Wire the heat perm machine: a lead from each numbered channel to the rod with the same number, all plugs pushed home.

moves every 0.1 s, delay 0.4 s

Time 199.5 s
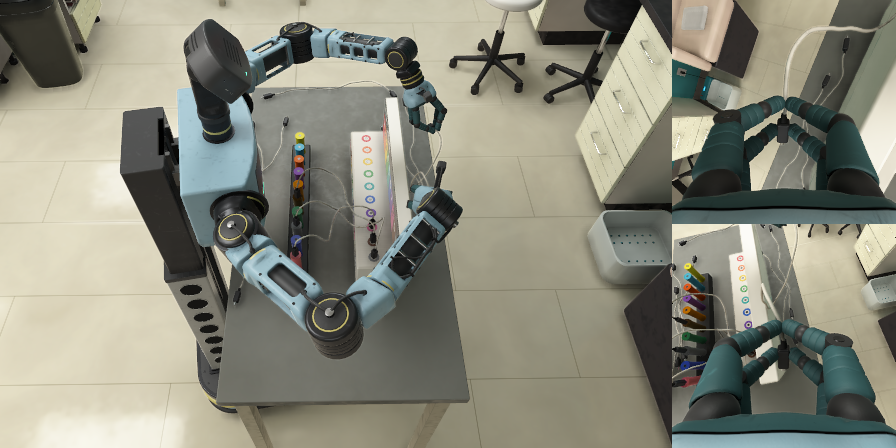C554 R550747444508571570598506483000t518492628i519505628m481511631r481487630e495715349 L563763519545582464413531462000t518508628i519494628m481487631r481511630e469732569

R499494500e501491501 L499494500e501494500
R499486500e501483501 L499486500e501485499
R499476500e501474501 L499476500e501476499
R498470500e501470501 L498470500e501471499
R498468500e501469501 L498467500e501469499
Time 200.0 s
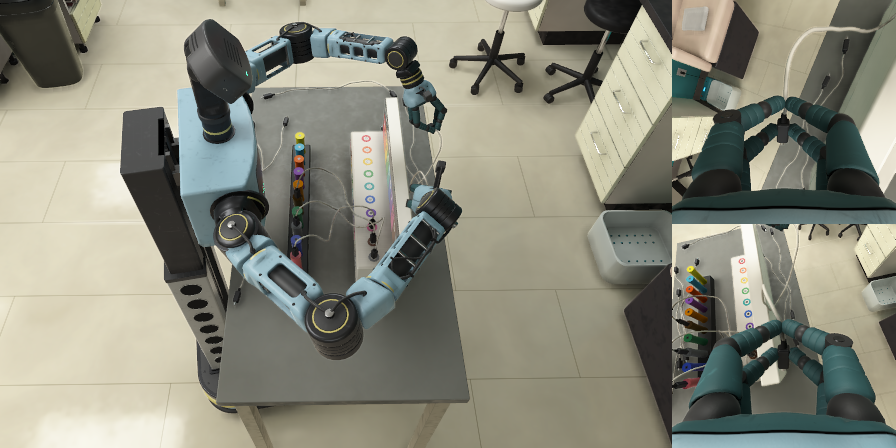C554 R550747445508570571598507483000t518492628i519505628m481511631r481487630e495716348 L563763519545582463413531462000t518508628i519494628m481487631r481511630e469732569

R498470500e501470501 L498470500e501470499
R499477500e501476501 L499477500e501476499
L499487500
R499494500
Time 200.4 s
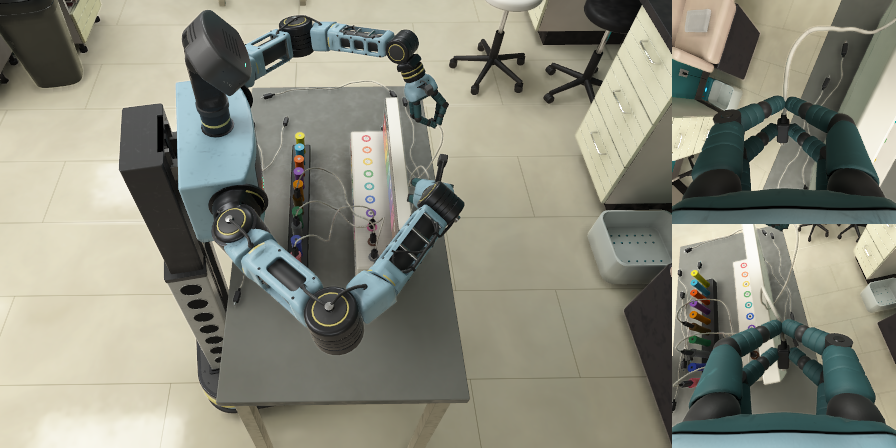C554 R550741445508570571598507483000t518492628i519505628m481511631r481487630e495709349 L563757519545582463413531462000t518508628i519494628m481487631r481511630e469725569

hold
hold
hold
hold
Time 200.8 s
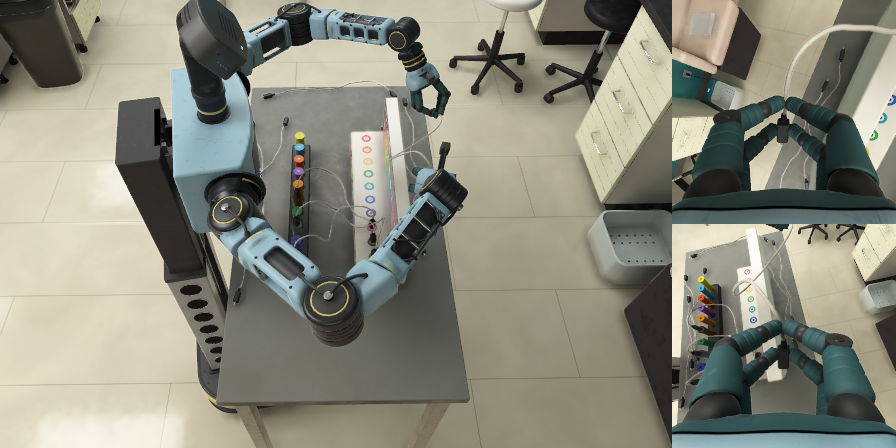C554 R550733445508570571598507483000t518492628i519505628m481511631r481487630e495700349 L563749519545582463413531462000t518508628i519494628m481487631r481511630e469717569

hold
B499501499
B498501498
B497502496
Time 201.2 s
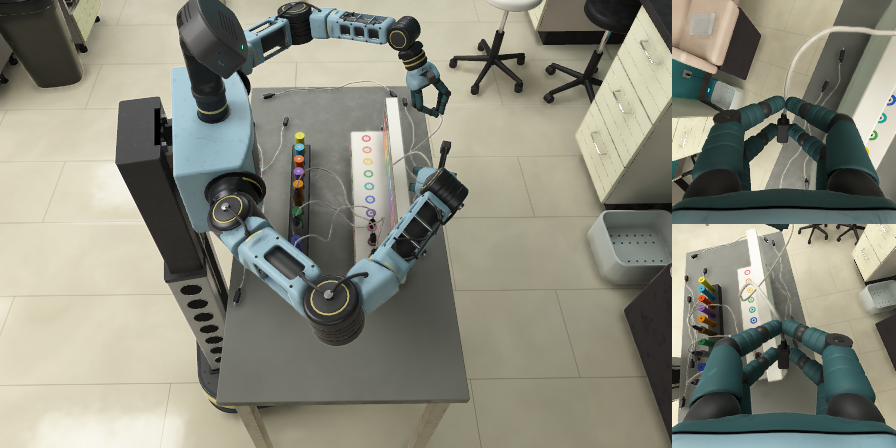C554 R550732445507570571598507483000t518492628i519505628m481511631r481487630e495700349 L563748519545582463413531462000t518508628i519494628m481487631r481511630e469716569

B495503494
B494504493
B493505492
B493505492
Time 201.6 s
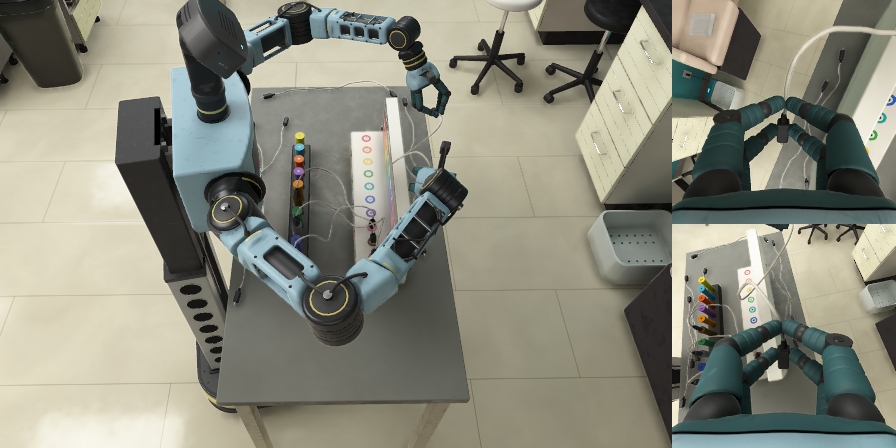C554 R550732445508570571598507483000t518492628i519505628m481511631r481487630e494700349 L563748518545582463413531462000t518508628i519494628m481487631r481511630e469716569

B492506491
B492506490
B491506490
B492506490
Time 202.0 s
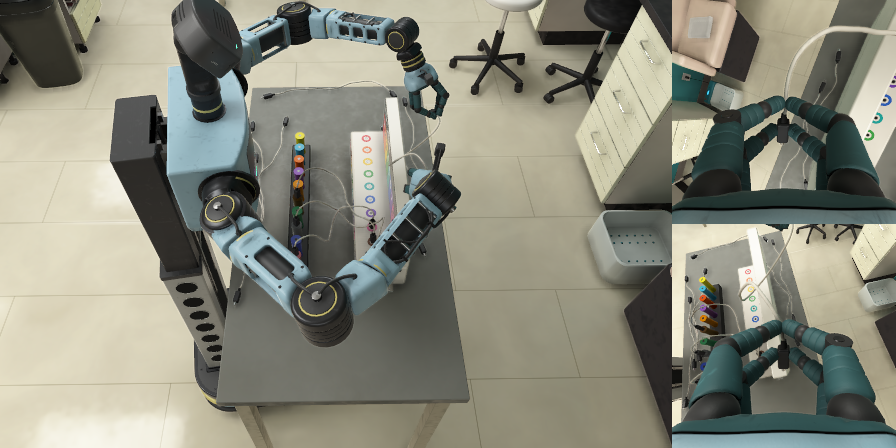C554 R547732443509570571598507481000t518492628i519505628m481511631r481487630e489700348 L562748517544582463412531464000t518508628i519494628m481487631r481511630e469716569

B492506491
B492505491
B493504492
B494504493
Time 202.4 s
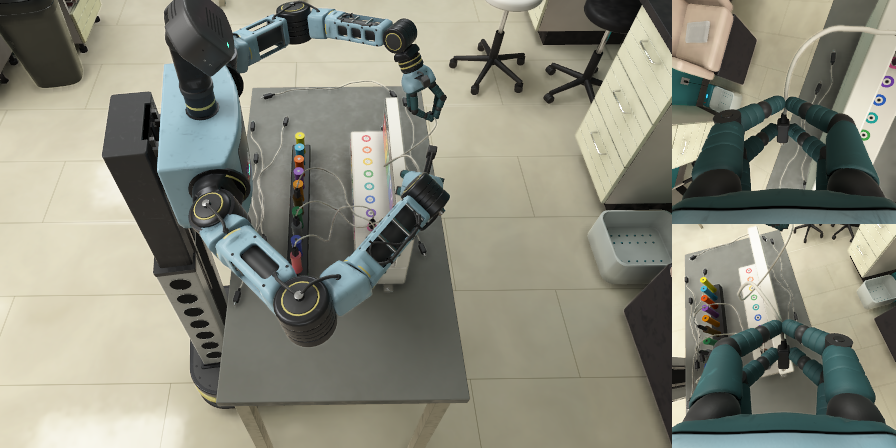C554 R543732441511570570597507478000t518492628i519505628m481511631r481487630e482700348 L560748515543582461411531467000t518508628i519494628m481487631r481511630e468716570

B495504494
B496503496
B498502497
hold
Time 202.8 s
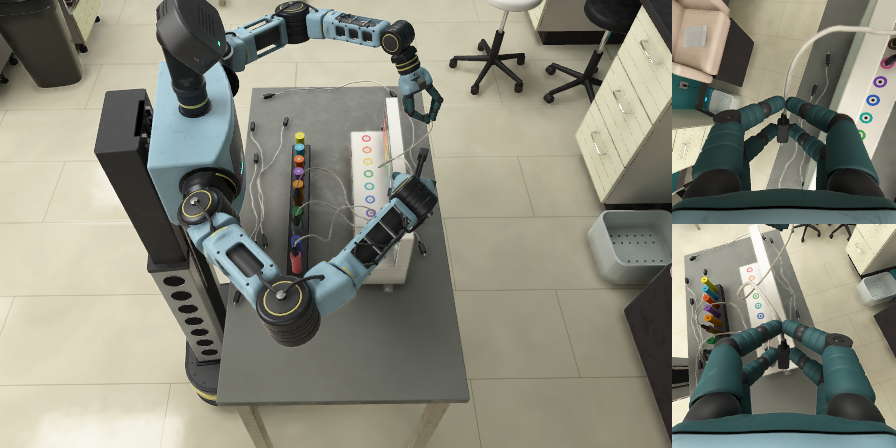C554 R539732440513570570597507475000t518492628i519505628m481511631r481487630e476700348 L557748512542582460410531469000t518508628i519494628m481487631r481511630e467716570

B499500499
B498501499
B497502497
B496503495
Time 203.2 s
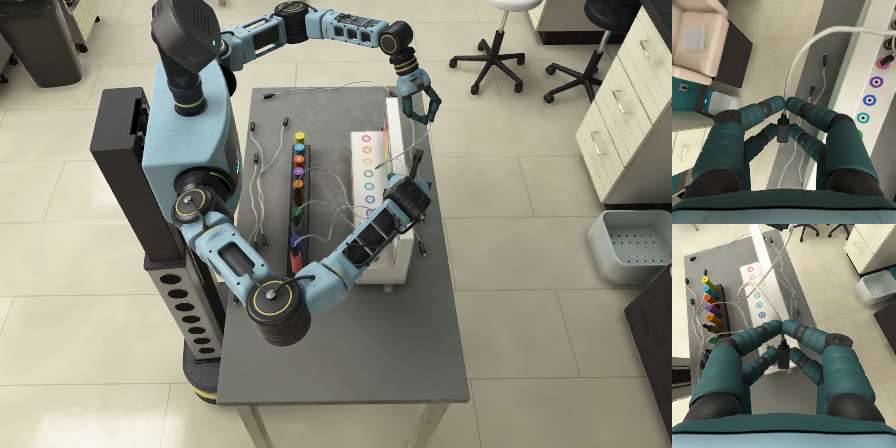C554 R536732439514570570596507474000t518492628i519505628m481511631r481487630e473700348 L556748512541582460410531470000t518508628i519494628m481487631r481511630e467716570

B495504493
B494504492
B493505492
B492505491
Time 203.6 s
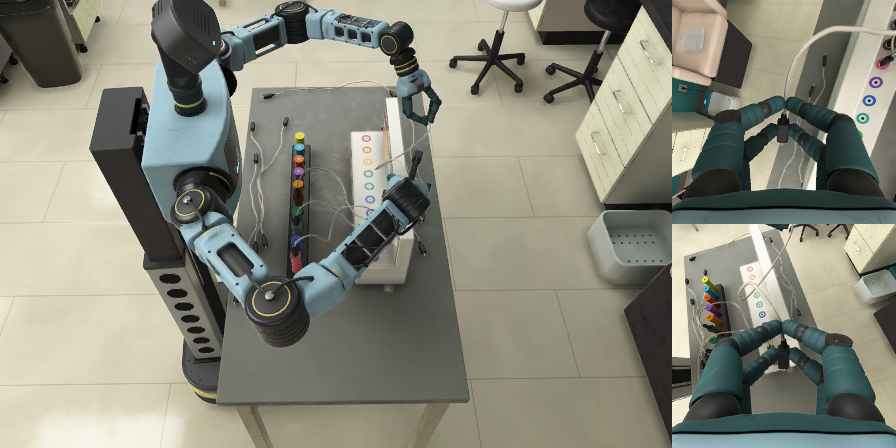C554 R536732439514570570596507474000t518492628i519505628m481511631r481487630e471700348 L556748511541582459409531471000t518508628i519494628m481487631r481511630e467716570

B491506490
B491506490
B492506491
B492506491
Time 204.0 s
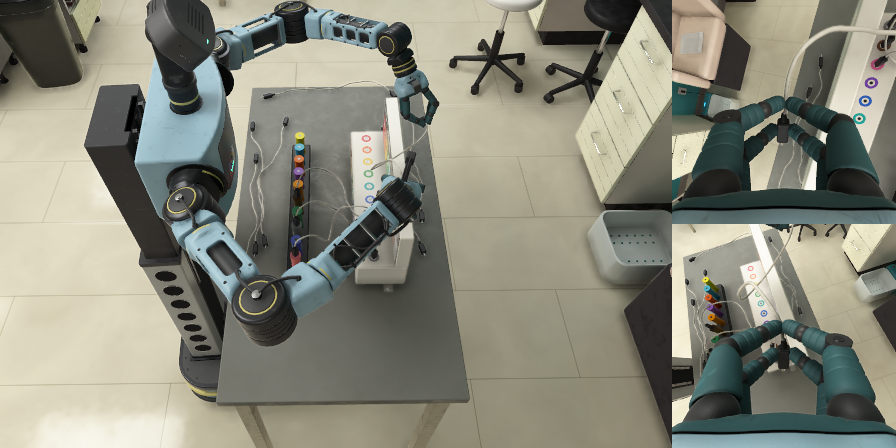C554 R533732437516570569596507471000t518492628i519505628m481511631r481487630e466700349 L554748509540582458409531473000t518508628i519494628m481487631r481511630e467716570

B492505491
B493505492
B494504493
B495503494
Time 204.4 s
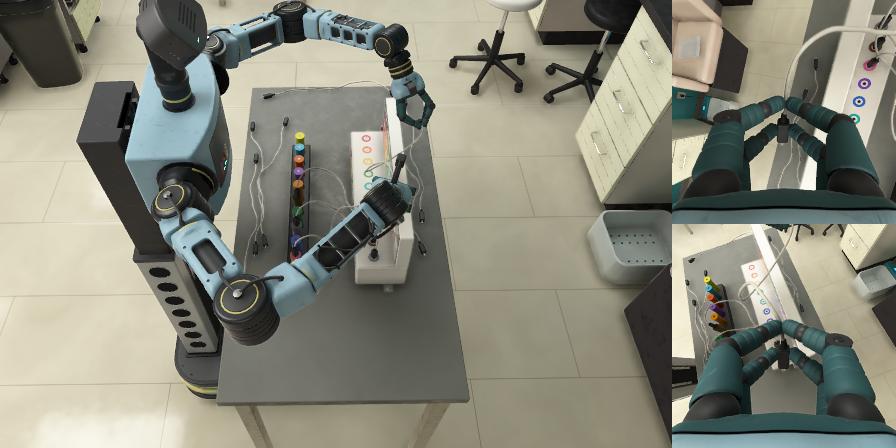C554 R528732436518570569595507469000t518492628i519505628m481511631r481487630e459700349 L551748507539582457408531476000t518508628i519494628m481487631r481511630e466716571

B497502495
B498502497
hold
hold
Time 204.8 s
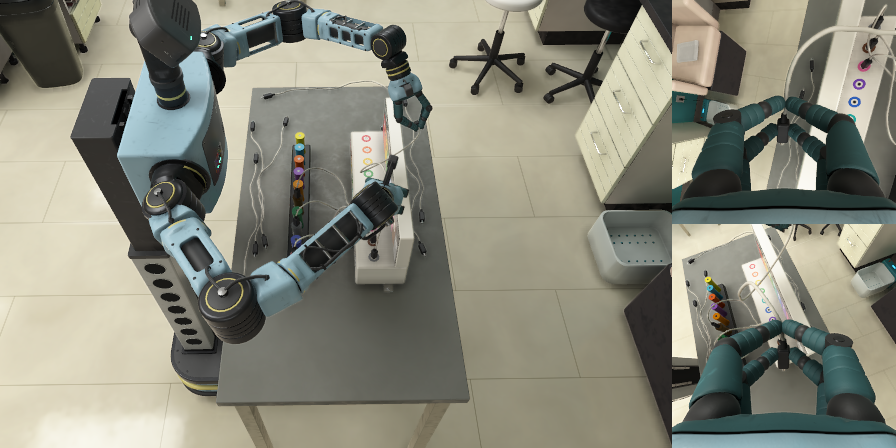C554 R524732435520570569594507466000t518492628i519505628m481511631r481487630e453700350 L549748506538582456408531478000t518508628i519494628m481487631r481511630e465716571

B498501498
B497502496
B496503495
B495504494
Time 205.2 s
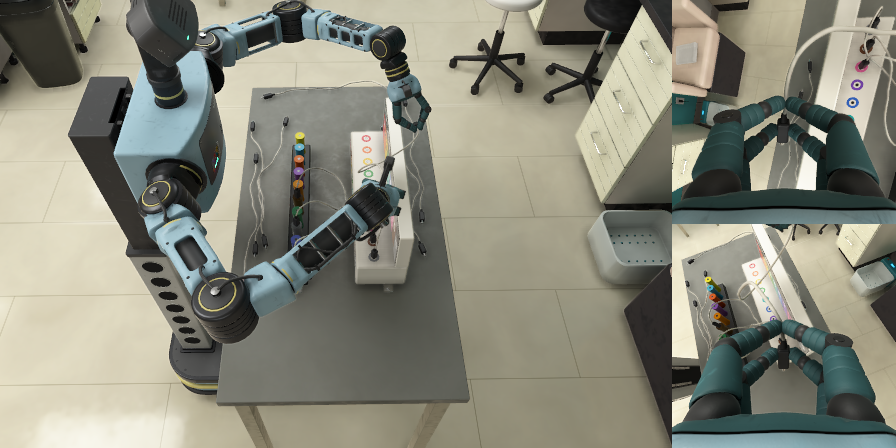C554 R523732434520570568594507465000t518492628i519505628m481511631r481487630e451700350 L549748505537582456407531479000t518508628i519494628m481487631r481511630e465716571

B493505493
B492505491
B492505491
B492506490
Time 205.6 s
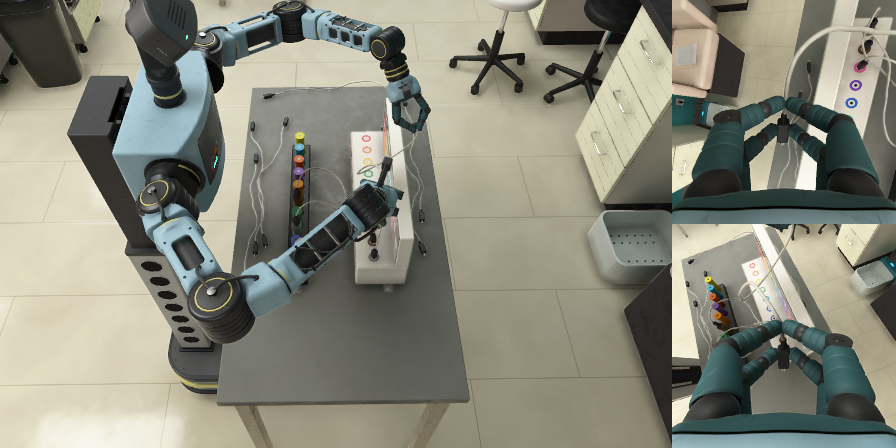C554 R521732434521570568593507465000t518492628i519505628m481511631r481487630e448700350 L548748504537582456407531480000t518508628i519494628m481487631r481511630e465716572

B492506490
B492506490
B492506491
B492505491
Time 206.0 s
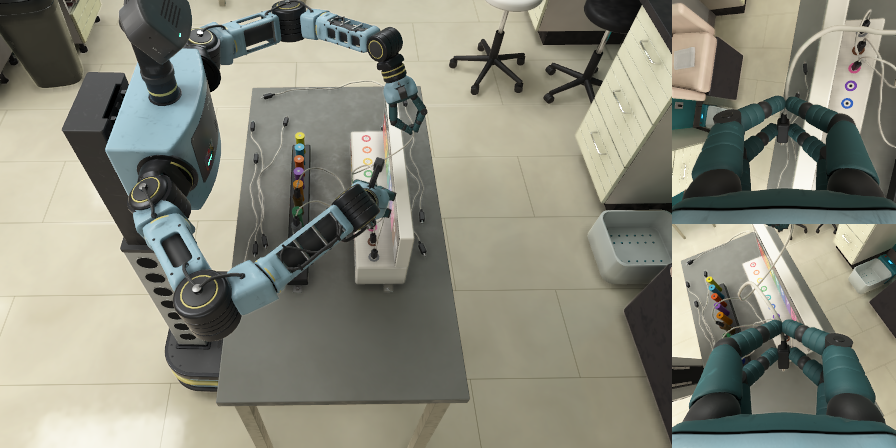C554 R517732433523570568592507462000t518492628i519505628m481511631r481487630e442700351 L546748503536582455407531482000t518508628i519494628m481487631r481511630e465716572

B493505492
B494504493
B495504494
B496503495
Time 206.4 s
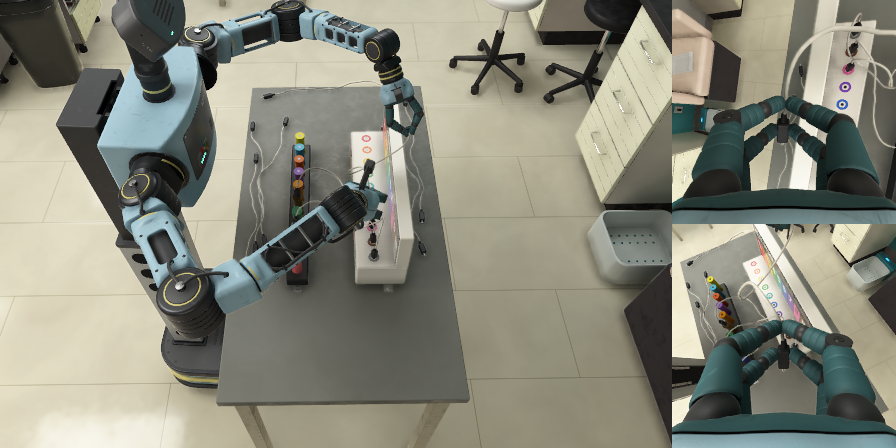C554 R513732432525570567591507460000t518492628i519505628m481511631r481487630e436700352 L543748501535582454406531485000t518508628i519494628m481487631r481511630e464716572

B497502497
B498501498
hold
B499501498
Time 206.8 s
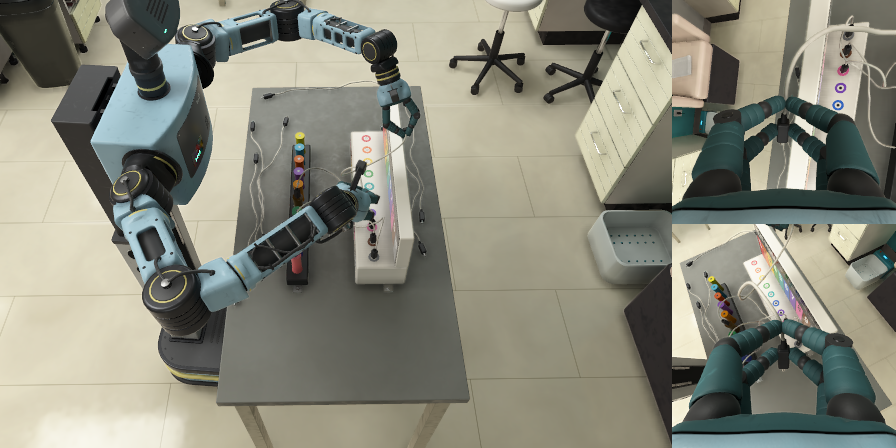C554 R509732432526570566590507458000t518492628i519505628m481511631r481487630e430700353 L541748499534582453406531487000t518508628i519494628m481487631r481511630e464716573

B498501497
B496502496
B495504495
B494505493
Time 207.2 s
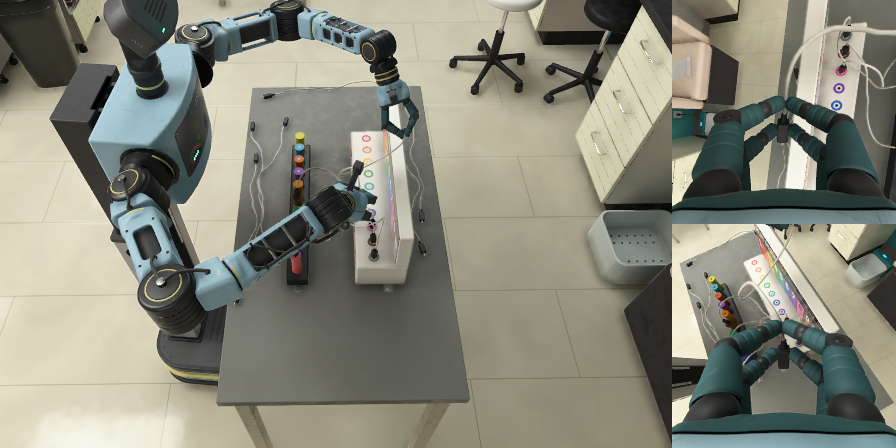C554 R508732431526570566590507457000t518492628i519505628m481511631r481487630e429700354 L541748499533582453406531487000t518508628i519494627m481487631r481511630e464716573

B493505492
B492505491
B492506490
B492506490
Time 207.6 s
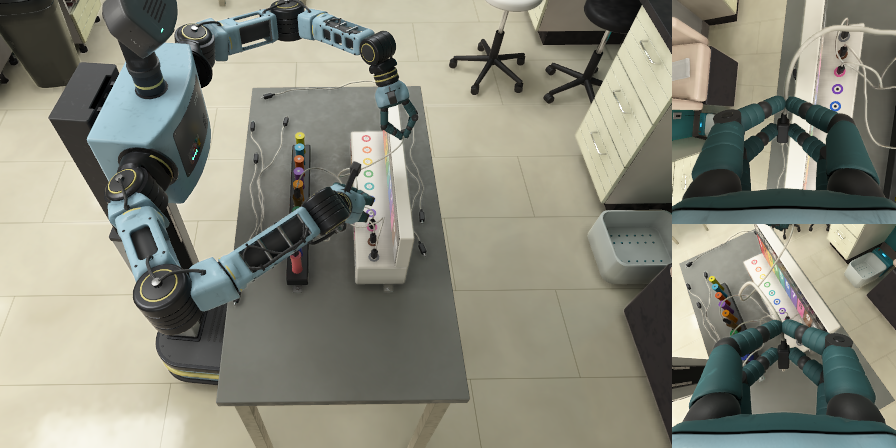C554 R506732431527570566589507456000t518492628i519505628m481511631r481487630e426700354 L540748498533582452406531488000t518508628i519494627m481487631r481511630e463716573

B491506490
B491505491
B492505491
B493505491
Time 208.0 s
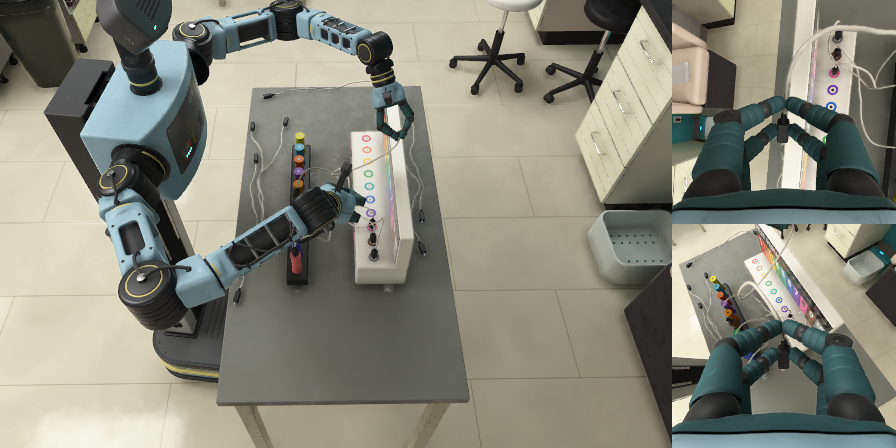C554 R502732430529570565588507453000t518492628i519505628m481511631r481487630e420700356 L537748497531582451405531491000t518508628i519494627m481487631r481511630e463716574

B494505492
B495504494
B496503495
B496502496
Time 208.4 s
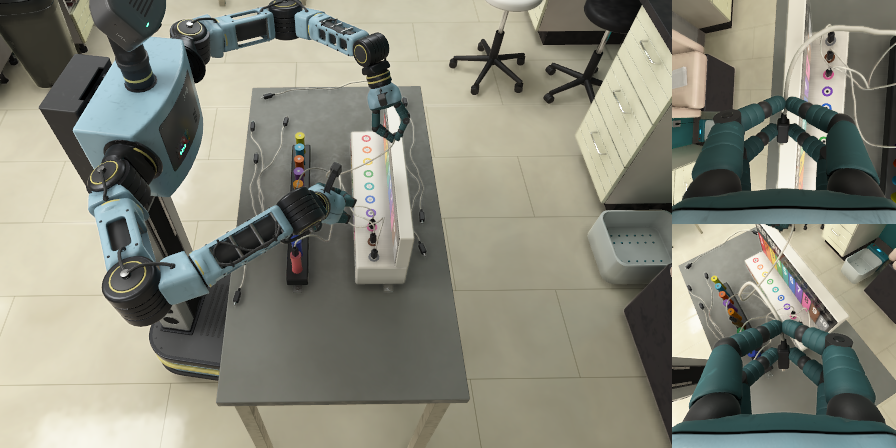C554 R497732430531570564587507451000t518492628i519505628m481511631r481487630e413700358 L534748495530582451405531494000t518508628i519494627m481487631r481511630e462716574

hold
hold
B499501499
B498502497
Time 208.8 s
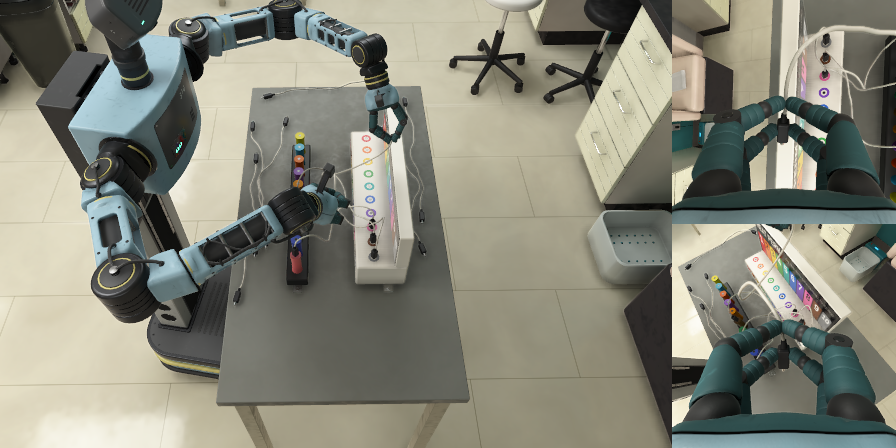C554 R494732430532570564586507449000t518492628i519505628m481511631r481487630e408700359 L533748494529582450405531496000t518508628i519494627m481487631r481511630e462716574

B497503496
B496503495
B494504493
B493505492
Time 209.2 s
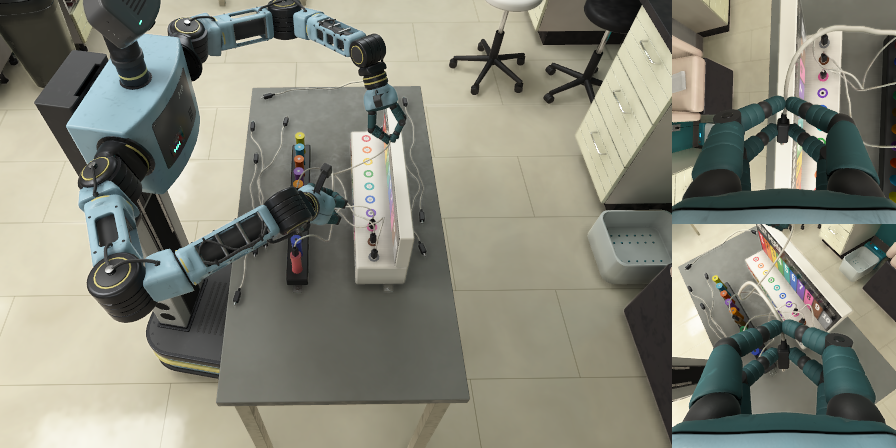C554 R493732429532570563586507449000t518492628i519505628m481511631r481487630e407700360 L532748494529582450405531496000t518508628i519494627m481487631r481511630e462716575

B492505491
B492505491
B492506490
B492506490
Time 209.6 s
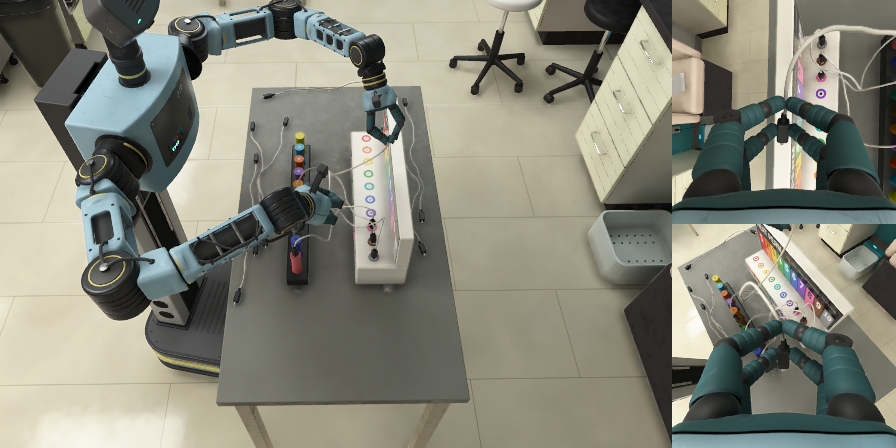C554 R491732429533570563585507448000t518492628i519505628m481511631r481487630e403700361 L531748493528582449405531497000t518508628i519494627m481487631r481511630e462716575

B491506490
B492506491
B492505491
B493505492
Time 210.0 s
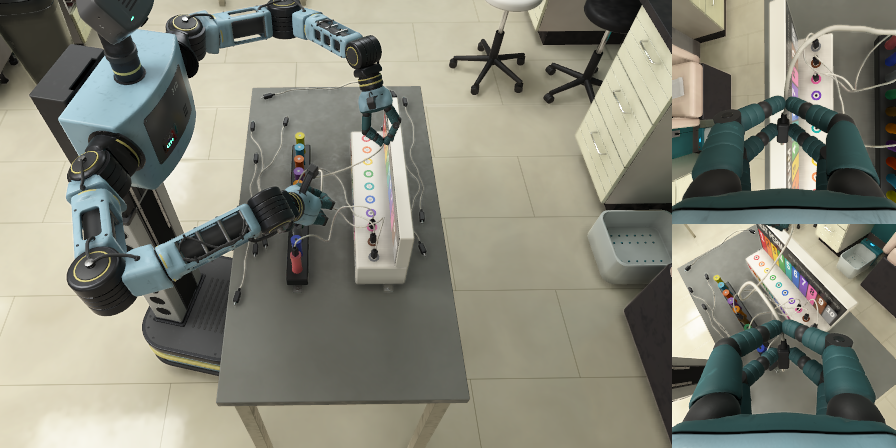C554 R486732429535570562583507445000t518492628i519505628m481511631r481487630e397700363 L528748492527582449405531500000t518508628i519494627m481487631r481511630e461716575

B494504493
B496503494
B496502496
B497502497
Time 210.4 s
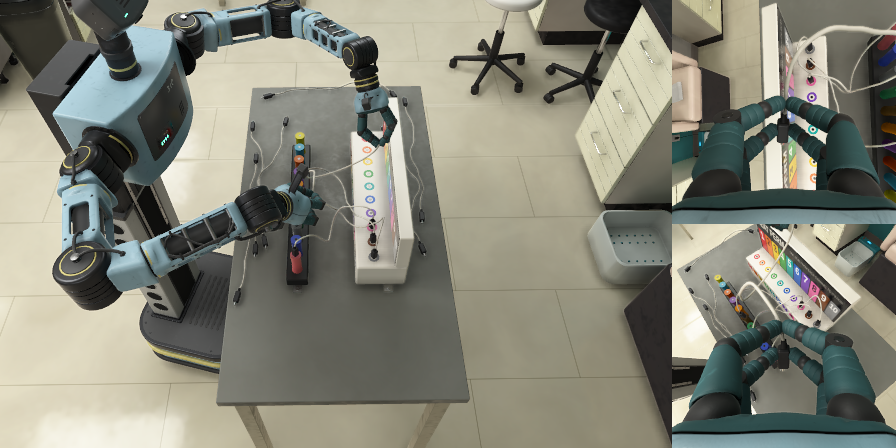C554 R481732429537570561582507443000t518492628i519505628m481511631r481487630e391700365 L525748491525582448405531503000t518508628i519494627m481487631r481511630e461716576

hold
hold
B498501498
B496503496
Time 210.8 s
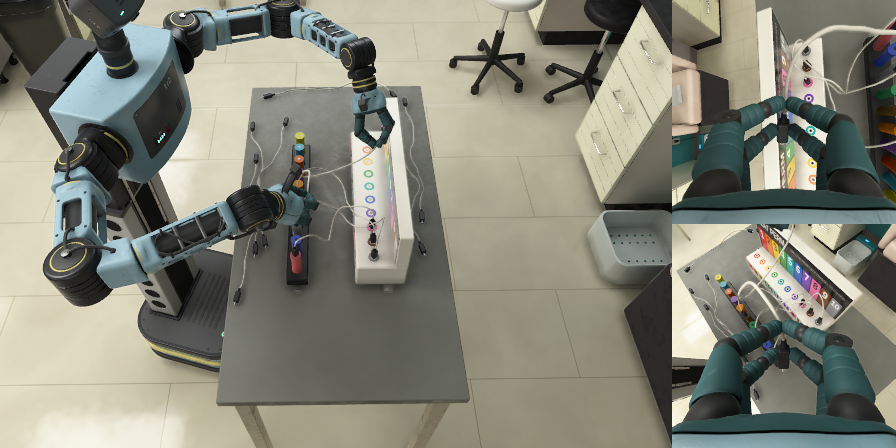C554 R479732429538570560581507441000t518492628i519505628m481511631r481487630e387700367 L523748490524582447405531505000t518508628i519494627m481487631r481511630e461716576

B495504494
B494505492
B493505491
B492505491
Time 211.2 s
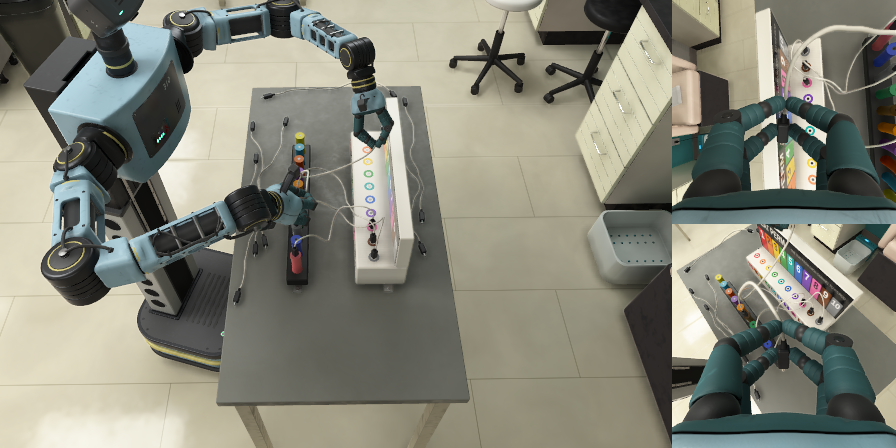C554 R478732429538570560580507441000t518492628i519505628m481511631r481487630e386700368 L523748489524582447405531505000t518508628i519494627m481487631r481511630e460716576

B492505491
B492506491
B492506491
B493505492
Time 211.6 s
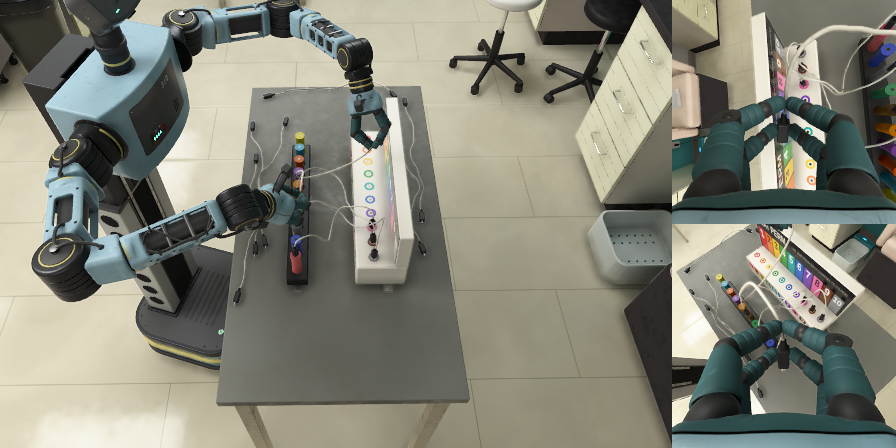C554 R474732429540570559579507439000t518492628i519505628m481511631r481487630e381700370 L520748489523582447405531507000t518508628i519494627m481487631r481511630e460716577

B495503494
B496502496
B498502497
hold
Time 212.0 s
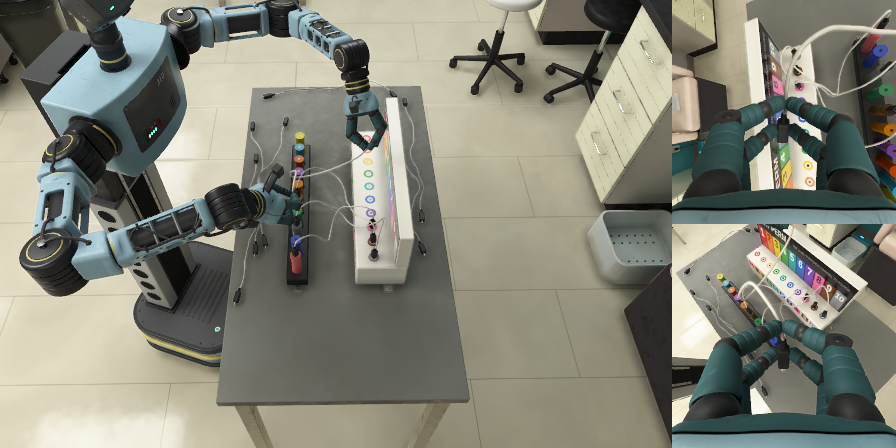C554 R470732429541570558577507437000t518492628i519505628m481511631r481487630e375700373 L517748487521582446405531510000t518508628i519494627m481487631r481511630e460716578

hold
hold
hold
hold
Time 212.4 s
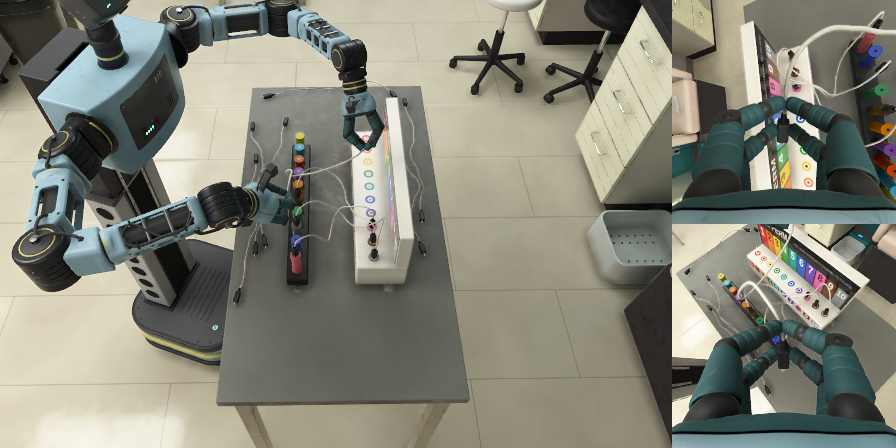C554 R468732430542570558577507436000t518492628i519505628m481511631r481487630e372700374 L516748487521582446406531511000t518508628i519494627m481487631r481511630e460716578

R497498507502500498500 L497498502498499500500
R497496514505501497500 L497497505495498500500
R495495523509501495500 L496496508492497500500
R494496531513502493500 L494496511490496499500
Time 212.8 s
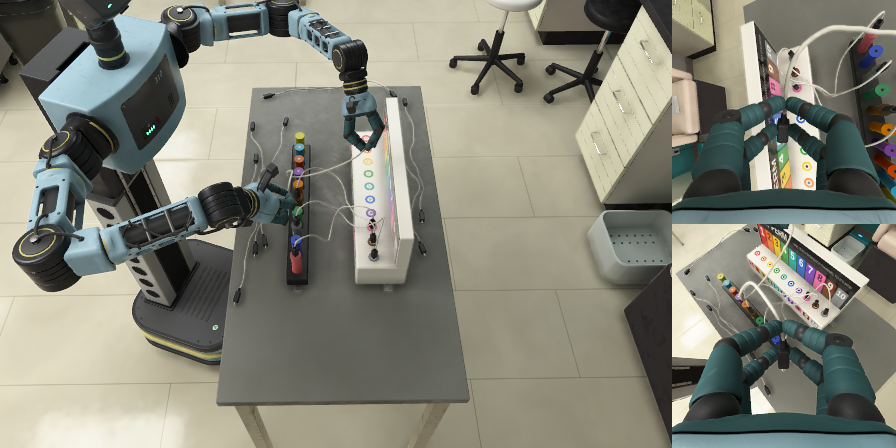C554 R468732430542570558576507436000t518492628i519505628m481511631r481487630e371700374 L516748487520582446406531511000t518508628i519494627m481487631r481511630e460716578

R491501540516502491500 L492499514487495499500
R489508546518502490500 L490503516485494498500
R486517551520502489500 L488508517485493498500
R483526554521503488500 L487514519485492498500
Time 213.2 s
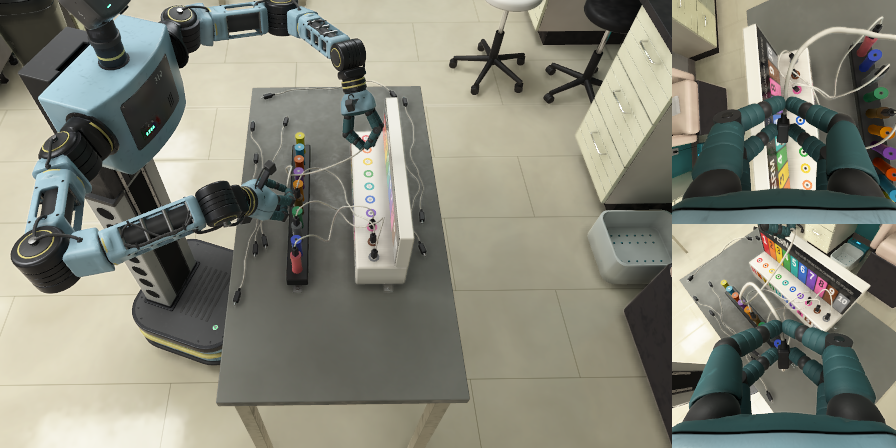C554 R467731433544566560576508436000t518492628i519505628m481511631r481487630e371701374 L516748488521579443405531508000t518508628i519494627m481487631r481511630e459717580

R481534554520504488500 L485520519486492498500
R479540553519506489500 L484526520487491499500
R478543550518508489500 L484530520488491499500
R476546548517509490500e520540509 L485534521489490500500
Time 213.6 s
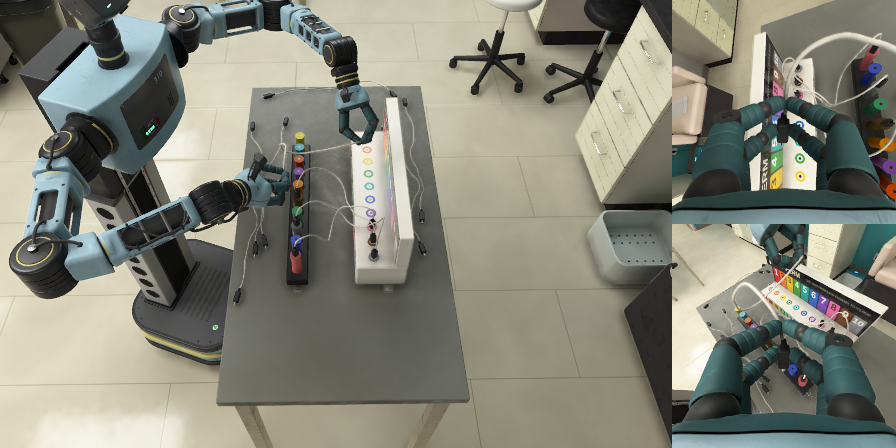C554 R465733447552549570576511436000t518492628i519505628m481511631r481487630e368705373 L513748492527569433406534497000t518508628i519494627m481487631r481511630e453720590

R475548547516511491500 L486536521490490501500
R475550545515512491500 L487537519491490502500
R476550544514514492500 L488537516491491504500
R478550544513515492500 L489537513491492504500
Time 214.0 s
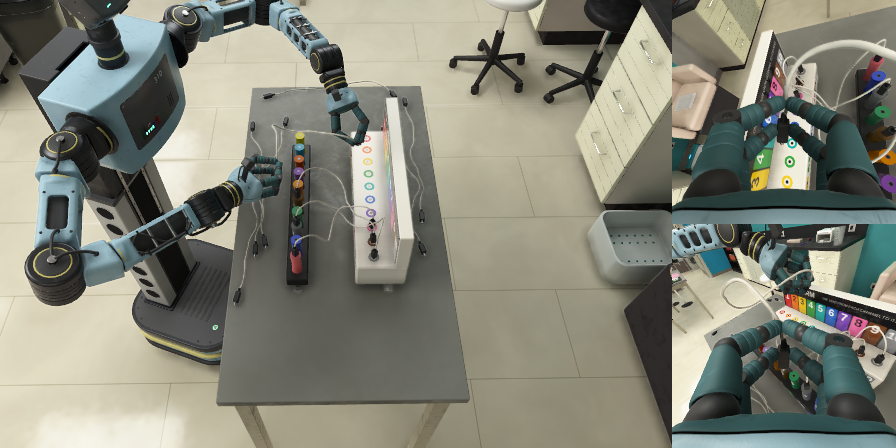C554 R459745465561525575574516434000t518492628i519505628m481511631r481487630e370714373 L509756499535558427408534482000t518508628i519494627m481487631r481511630e444722601

R481551545512516492500 L492536508491492505500
R485550546511516492500 L496534501491493505500
R495544543506514493500e515557557 L505532487487494505500
R505536539499511495500e515541553 L514531474483495504500
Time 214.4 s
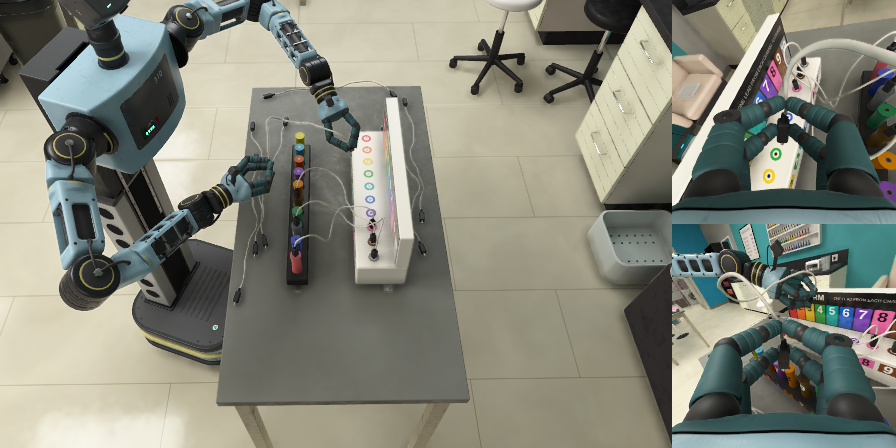C554 R453761480572505569567521428000t518492628i519505628m481511631r481487630e378731379 L505767505543550425410529468000t517508628i519494627m481487631r481511630e437723606

R517526533492507497500e517524541 L522529462479497502500
R524518527486503498500e518511530 L527526455478498500500
R529511523484501500500e521503523 L528520454478499499500e532525449
R531506521484500500500 L526513456479500499500e525527448
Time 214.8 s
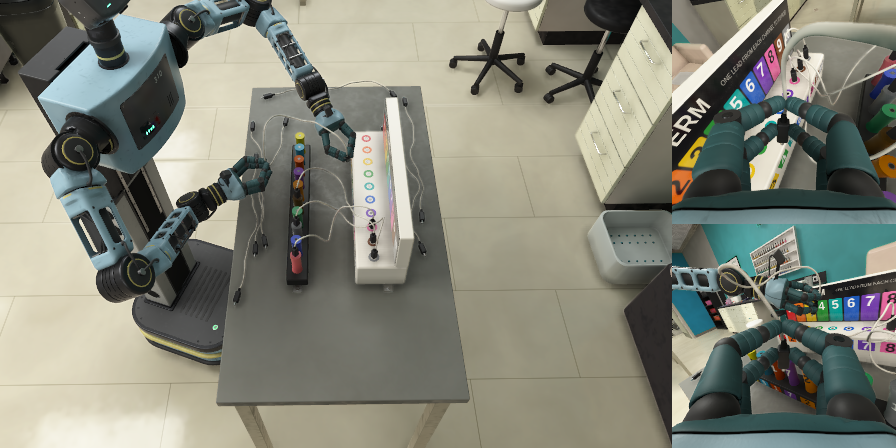C554 R448777494583490555556524420000t518492628i519505628m481511631r481487630e384754395 L504779506547544423412520458000t517508628i519494627m481487631r481511630e436727606

R529503521486500500500 L522507462481500499500e518524452
R526500519488500500500 L517504469483500499500
R521499515491500500500 L513502476487500499500
R515499510493500501500 L509500482491499500500
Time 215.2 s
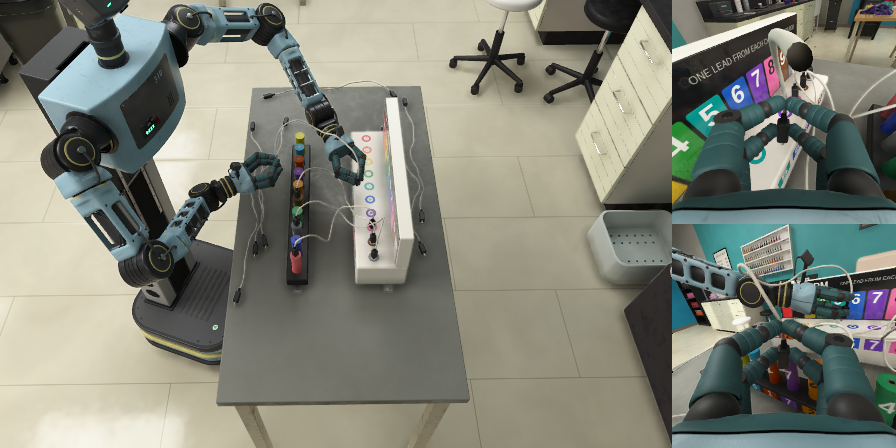C554 R456784505586493551551513415000t518492628i519505628m481511631r481487630e390760408 L512788493548525416413506452000t517508628i519494627m481487631r481511630e446735592

R509499505 L505499489495499500500
R504500502 L502500494
R500501501
L499500499
